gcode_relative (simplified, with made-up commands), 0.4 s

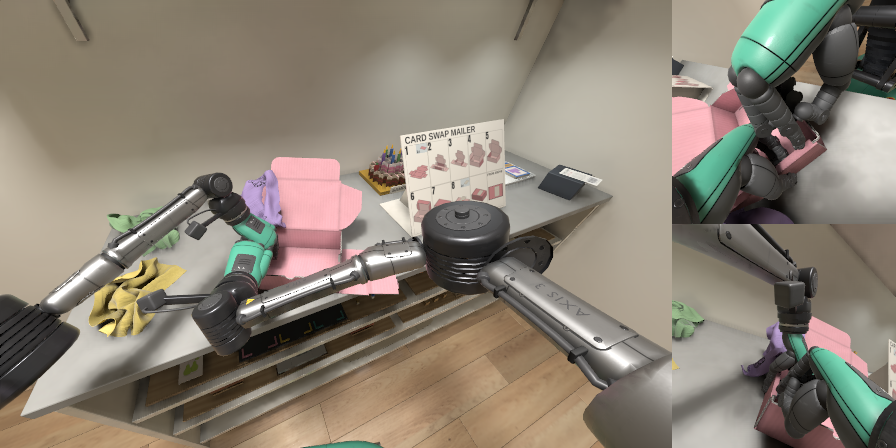R 487 154 81, 50 18 -85, 87 -16 47, 0, tips 21 44 80, 17 51 125, 6 44 74, -10 40 66, -22 39 60. L 543 146 27, 6 23 -97, 21 95 24, 3, tips 16 -31 125, 20 -49 120, 5 -49 118, -12 -47 112, -21 -42 51. Base. Head -6 33. Camera 145 -10 489, 75 -8 -66, -10 -99 1

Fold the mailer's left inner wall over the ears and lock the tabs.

T2 G91 G1 X0.0 Y0.0 Z0.0 A0.0 B0.0 C0.0 S0.0
T2 M100 (thumb) -1.7 5.9 5.1
T2 M100 (index) -0.1 3.2 -3.9
T2 M100 (middle) 1.3 3.6 -3.4
T2 M100 (ring) 0.2 5.1 2.1
